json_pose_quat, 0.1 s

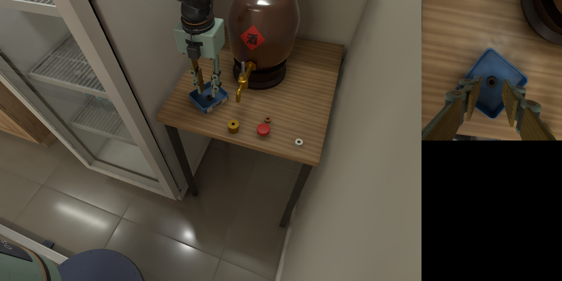R 799 -257 60, 0 0 -100, 0 -100 0, 40. Base. Camera 207 -575 720, 49 28 -83, 37 -92 -9
{"arm": {"position": [0.799, -0.257, 0.060], "rotation": [0.000, 1.000, -0.002, 0.002], "gripper": 0.040}, "base": [0.000, 0.000, 0.000]}

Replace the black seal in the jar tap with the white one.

{"arm": {"position": [0.784, -0.264, 0.083], "rotation": [-0.001, 1.000, -0.002, -0.001]}}
